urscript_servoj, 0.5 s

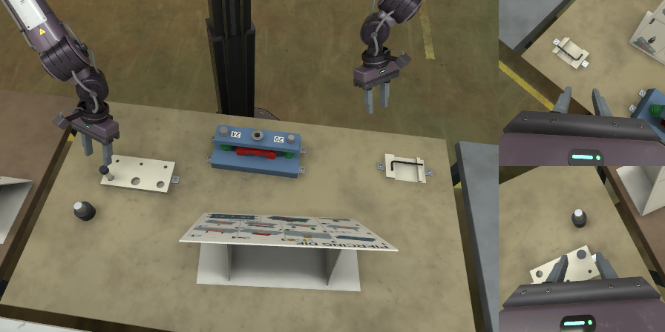R joints 83 97 -123 116 -36 -37 -39, 350 -491 129, 31 -32 -90, -71 -71 0, 54. L joints 88 70 -125 123 -35 -44 -47, 434 279 154, 50 8 -86, 15 -99 0, 40. Torso joints 915. Base. Camera 888 -227 902, -45 13 -89, 29 96 -1
servoj([1.4558, 1.6931, -2.1456, 2.0177, -0.6293, -0.6450, -0.6890]) # right
rq_move(130) # right
servoj([1.5295, 1.2277, -2.1834, 2.1511, -0.6062, -0.7621, -0.8116]) # left
rq_move(163) # left
set_torso([0.915])
set_base([0.000, 0.000, 0.0000])

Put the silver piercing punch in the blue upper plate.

servoj([1.4549, 1.6873, -2.1447, 2.0205, -0.6325, -0.6485, -0.6808]) # right
set_base([0.000, 0.000, 0.0003])
